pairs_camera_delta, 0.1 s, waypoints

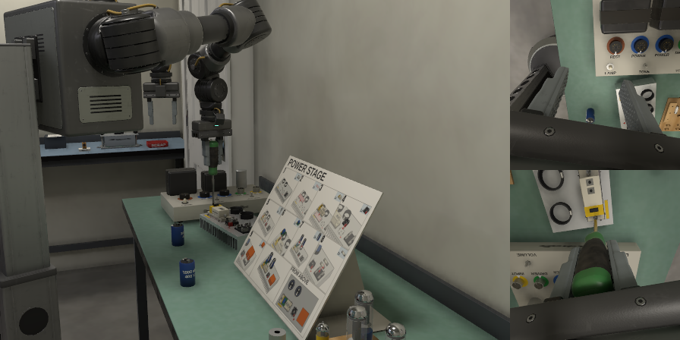R -125 -27 1608, 1 98 20, -83 12 -54, 29. L -293 -158 1732, 1 98 20, 100 -3 8, 60. Base. Camera 490, -1 -98 -19

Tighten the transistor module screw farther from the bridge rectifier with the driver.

R: position x=-1 y=-1 z=+1 rotation rx=-0.5 ry=-54.4 rz=-11.1 grip=-29 | L: position x=+1 y=+0 z=+1 rotation rx=-0.5 ry=-0.4 rz=+0.1 | base forward=+0 left=+0 turn_left=+0.0
